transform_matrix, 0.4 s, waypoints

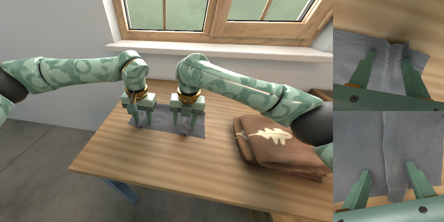R 567 7 799, 0 0 -100, 3 -100 0, 55. L 549 171 799, 0 0 -100, -1 100 0, 44. Base. Head 12 43. Camera 269 17 1133, 71 15 -68, 20 -98 0
right matrix: 0.999 0.032 0.000 0.567 0.032 -0.999 -0.005 0.007 0.000 0.005 -1.000 0.799; gripper: 0.055
left matrix: -1.000 -0.007 -0.001 0.549 -0.007 1.000 0.001 0.171 0.001 0.001 -1.000 0.799; gripper: 0.044
base: 0.000 0.000 0.000
head: 0.201 0.752

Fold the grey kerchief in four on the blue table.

right matrix: 1.000 0.032 0.001 0.568 0.032 -0.999 -0.005 0.007 0.001 0.005 -1.000 0.796
left matrix: -1.000 -0.008 0.001 0.548 -0.008 1.000 0.000 0.171 -0.001 0.000 -1.000 0.796
